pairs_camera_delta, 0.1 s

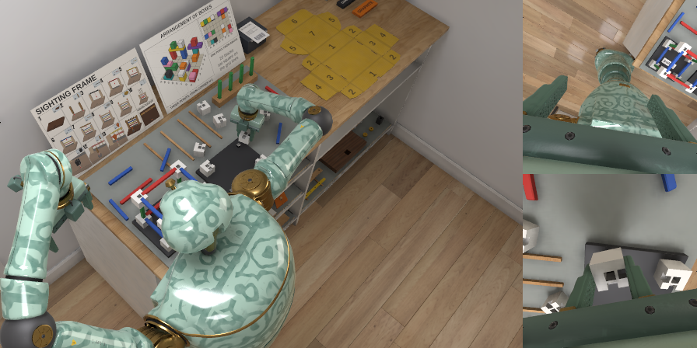R -57 -141 1923, -8 55 83, 92 36 -15, 38. L -416 111 1155, -8 55 83, 45 -72 52, 110. Base. Camera 1612, 9 -55 -83

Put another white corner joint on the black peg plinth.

R: position x=-12 y=+2 z=-3 rotation rx=-0.6 ry=+4.5 rz=+7.2 grip=-10 | L: position x=+0 y=+0 z=+0 | base forward=+0 left=+0 turn_left=+0.0
